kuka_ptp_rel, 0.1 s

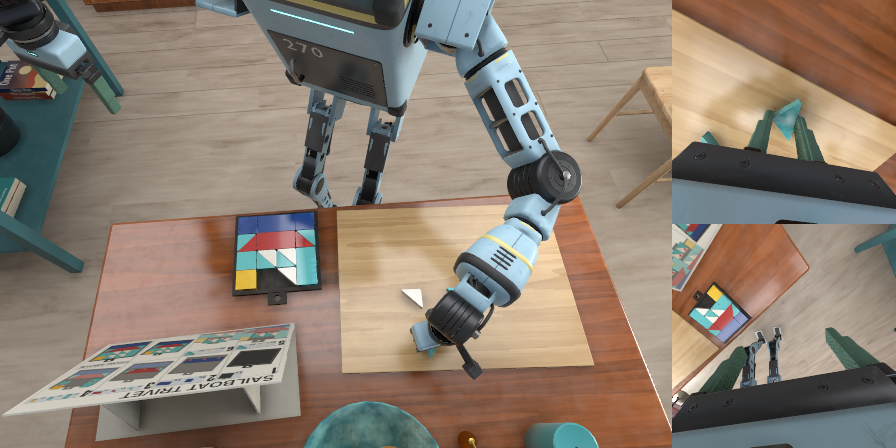R joints 137 53 -88 101 109 -107 51, 461 -294 408, 0 0 -100, 0 -100 0, 110. L joints 68 52 -52 78 64 -85 57, 520 432 30, -1 1 -100, 63 -78 -1, 30. Torso joints 439. Camera 748 328 918, -40 -20 -89, -41 91 -2

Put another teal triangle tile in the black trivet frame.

L: PTP_REL {A1 0.47, A2 0.33, A3 0.28, A4 0.86, A5 0.30, A6 -1.00, A7 0.39}
L: GRIP(25.6)
